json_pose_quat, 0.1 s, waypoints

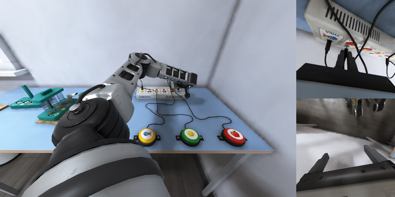R 341 -317 263, 0 0 -100, 0 100 0, 110. L 520 588 76, 15 81 -57, -98 17 0, 11. Base. Head 64 33. Camera 79 80 392, 37 75 -54, 90 -44 0
{"right": {"position": [0.341, -0.317, 0.263], "rotation": [0.000, 0.000, 1.000, 0.000], "gripper": 0.110}, "left": {"position": [0.520, 0.588, 0.076], "rotation": [0.357, -0.570, 0.677, 0.297], "gripper": 0.011}, "base": [0.000, 0.000, 0.000], "head": [1.118, 0.576]}

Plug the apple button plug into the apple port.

{"right": {"position": [0.341, -0.316, 0.263]}, "left": {"position": [0.520, 0.588, 0.071], "rotation": [0.353, -0.572, 0.679, 0.295], "gripper": 0.000}, "head": [1.100, 0.573]}
